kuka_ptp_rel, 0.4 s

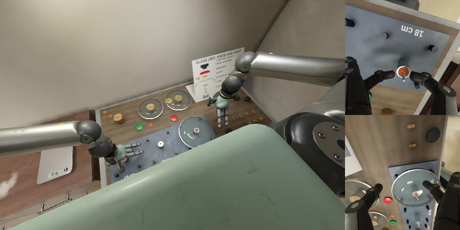R joints 91 85 -106 125 -74 -5 -46, 359 -390 157, 1 9 -100, -100 9 0, 90, tips 0 -54 145, 23 101 130, 0 53 147, -23 103 129. L joints 85 39 -119 130 -67 -24 97, 322 173 76, 0 1 -100, -16 99 0, 28, tips 0 24 129, 23 -100 132, 0 -22 130, -23 -103 129. Torso joints 820. Base. Camera 114 -26 733, 47 -20 -86, -38 -92 0

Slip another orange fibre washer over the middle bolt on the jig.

R: PTP_REL {A1 -0.06, A2 -1.51, A3 0.80, A4 -4.83, A5 -0.23, A6 1.57, A7 -3.06}
R: GRIP(90.1)
L: PTP_REL {A1 5.19, A2 1.37, A3 1.71, A4 0.49, A5 -1.78, A6 5.98, A7 -0.41}
L: GRIP(30.9)
